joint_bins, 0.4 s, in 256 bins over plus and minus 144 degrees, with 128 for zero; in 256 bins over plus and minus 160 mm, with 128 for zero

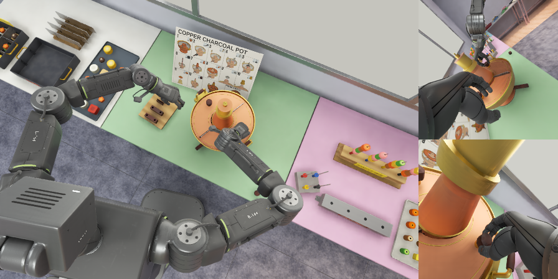R joints 52 57 -83 107 23 -73 97, 501 -294 189, 0 0 -100, 84 -54 0, 20, tips 12 23 104, 20 55 105, 6 55 105, -9 35 48, -18 35 43. L joints 77 22 -97 70 121 -49 -64, 543 -10 263, -1 -9 -100, 8 99 -9, 37, tips 13 -15 104, 20 -64 105, 6 -65 105, -8 -33 55, -18 -33 50. Torso joints 902. Base. Camera 173 -245 1228, 26 6 -96, 22 -98 0

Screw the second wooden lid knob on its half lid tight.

128 128 128 128 128 128 128 21 127 119 130 129 132 129 128 134 130 128 128 128 128 128 128 128 128 128 128 128 128 128 117 128 128 128 128 128 128 128 128 128 128 128 128 128 128 128 128 128 128 128
